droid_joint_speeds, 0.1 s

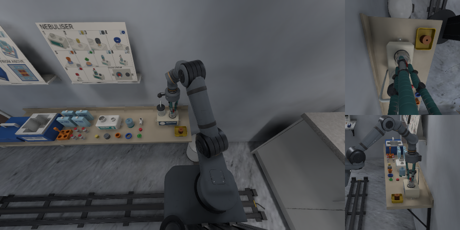R joints 0 -21 42 91 -15 54 53, 601 149 150, 0 0 -100, -72 -69 0, 29. Torso joints 813. Camera 15 167 840, 61 -2 -79, -3 -100 0

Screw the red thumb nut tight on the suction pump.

[-0.19, 0.27, -0.03, 0.06, 0.02, -0.04, 1.78, 0.85, 0.000]
